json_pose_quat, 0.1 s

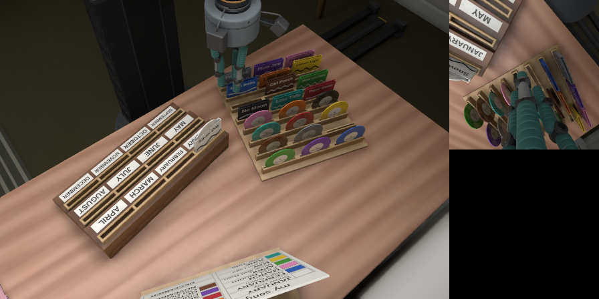R 468 -46 132, 0 0 -100, -100 7 0, 26. Base. Camera 922 -416 764, -43 33 -84, 61 79 0
{"arm": {"position": [0.468, -0.046, 0.132], "rotation": [0.000, 0.680, -0.733, -0.002], "gripper": 0.026}, "base": [0.000, 0.000, 0.000]}

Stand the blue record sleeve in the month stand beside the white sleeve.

{"arm": {"position": [0.447, -0.007, 0.113], "rotation": [0.000, 0.641, -0.768, -0.002]}}
